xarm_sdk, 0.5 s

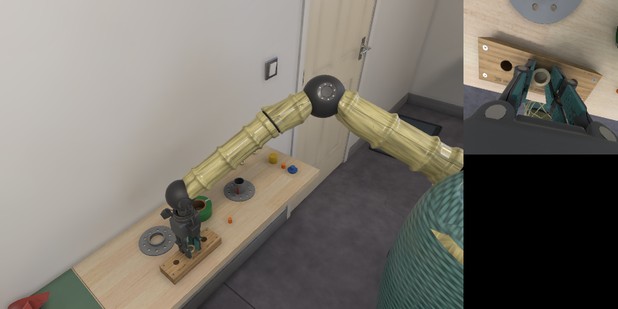R 659 367 52, 0 1 -100, 15 -99 -1, 29. Camera 25 653 919, 64 -48 -60, -62 -78 -4
arm.set_servo_cartesian([658.8, 367.5, 51.7, -179.7, -0.2, 8.8])
arm.set_gripper_position(217)

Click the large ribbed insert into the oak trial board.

arm.set_servo_cartesian([659.2, 367.4, 52.2, -179.8, -0.1, 8.7])
arm.set_gripper_position(331)
